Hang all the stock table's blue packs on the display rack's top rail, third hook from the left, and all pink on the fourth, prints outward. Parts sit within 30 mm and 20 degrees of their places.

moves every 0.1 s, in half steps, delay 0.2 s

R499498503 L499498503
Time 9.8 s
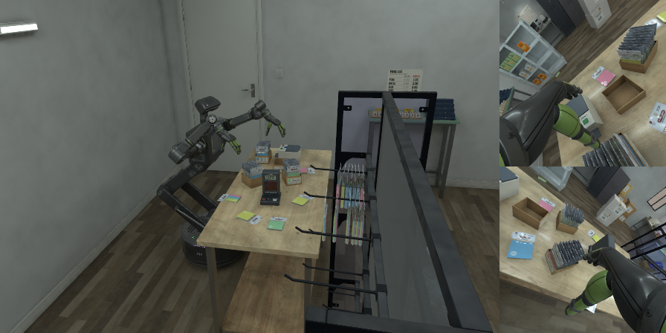C524 R459715807501600501594500467096t515488623i521606624m504606625r487607622l472604602e380711785 L531717878500600500406500533096t515512623i521394624m504394625r487393622l472396602e504700957

hold
Li501500500r500511501l500502501
Li502500500m501500500r500542494l502524507
Lm502500500r502564467l506554496
Li502500500r503552448l507562468
Lr502525456l504538454
Ll502512462
Lr500500495l500500484
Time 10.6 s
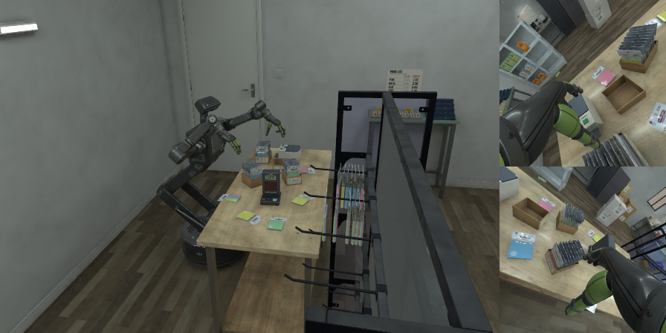C524 R459715807501600501594500467096t515488623i521606624m504606625r487607622l472604602e380711785 L531717878500600500406500533096t515512623i523395624m506394625r490460581l478458587e504700957

Lr500499495l501500495
hold
Ri501500500r500489501l500498501
Ri502500500m501500500r500458494l502476507 Ll500500499
Rm502500500r502436467l506446496
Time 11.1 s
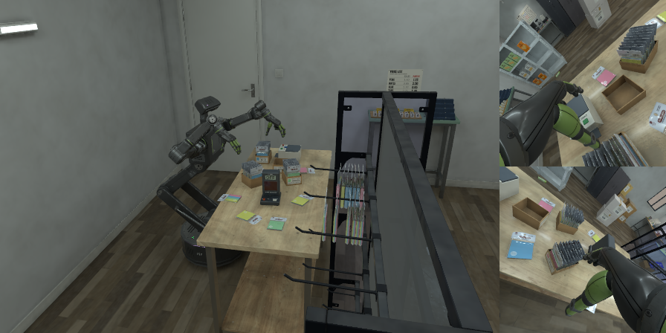C524 R459715807501600501594500467096t515488623i521606624m504606625r487606622l472604602e380711785 L531717878500600500406500533096t515512623i524395624m506394625r490460567l479461560e504700957

Rm502500500r503448447l507438468
Ri501500500r502476456l504462454
Rl502488462
Rl500500484
Rr500501495l501500495
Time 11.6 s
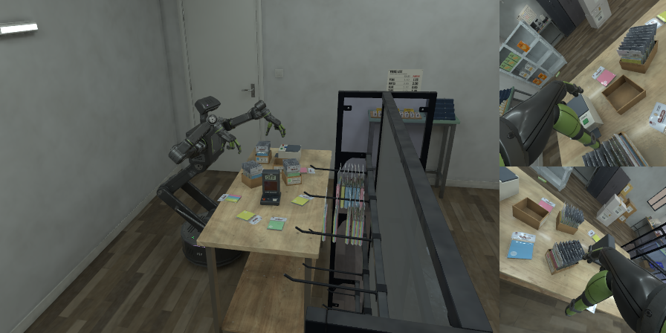C524 R459715807501600501594500467096t515488623i523605624m506606625r490540572l478538570e380711785 L531717878500600500406500533096t515512623i524395624m506394625r490460566l479461560e504700957

R498494504r500500498 L498494504
R498486504r500500498e500490500 L498486504e500488500
R499474503r500500498l500500499e500478500 L499474503e500476500
R498464501r500500498e498466501 L499464503e500466500
R498454501e500460500 L498456501e499458498
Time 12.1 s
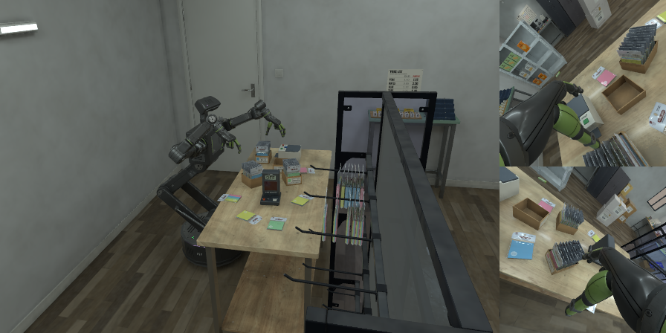C524 R459713807501600501594500467096t515488623i524605624m506606625r490540568l479539560e380708785 L531715878500600500406500533096t515512623i524395624m506394625r490460566l479461560e504698957

R499444503e503452501 L497446502e498452497
R499448503e503452501 L498446504e498454497
R498454504e500458500 L499454503e499458498
R498458504e500460500 L499458503e500458500
R498458504e500460500 L499458503e500458500
